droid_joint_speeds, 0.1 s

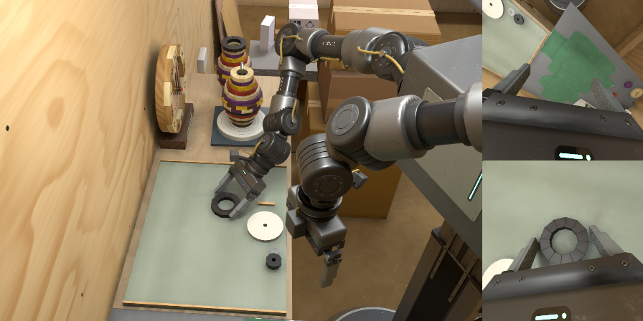R joints 26 70 -81 116 14 -41 -107, 445 -391 32, 70 7 -71, 9 -100 0, 92. L joints 146 0 -135 110 -31 39 -161, 453 59 396, 0 0 -100, 0 100 0, 110. Torso joints 914. Base. Camera 741 461 1091, -26 -66 -70, -93 37 0

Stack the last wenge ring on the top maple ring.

[0.00, 0.00, 0.00, 0.00, 0.01, 0.00, -0.01, 0.41, 0.00, 0.00, 0.00, 0.01, 0.00, 0.00, 0.00, 0.00, 0.000, 0.000, 0.000, 0.00]
